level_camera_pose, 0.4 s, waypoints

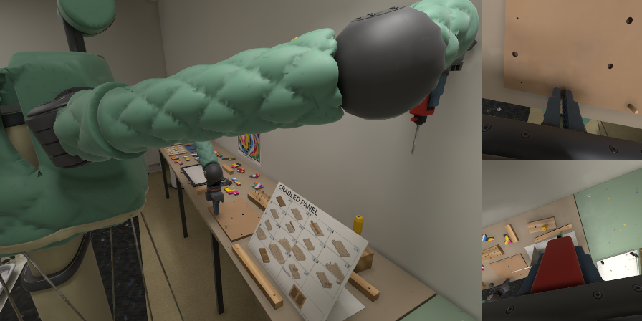R 476 105 674, 0 100 0, 34 0 -94, 42. L -143 681 1084, 0 100 0, 45 0 -89, 6. Base. Camera 1515, -1 36 93, 100 3 0
R619526419500600500534500406042 L464670521500600500545500411006 B500500500

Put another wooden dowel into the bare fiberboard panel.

R619526419500600500534500406032 L464673521500600500545500411000
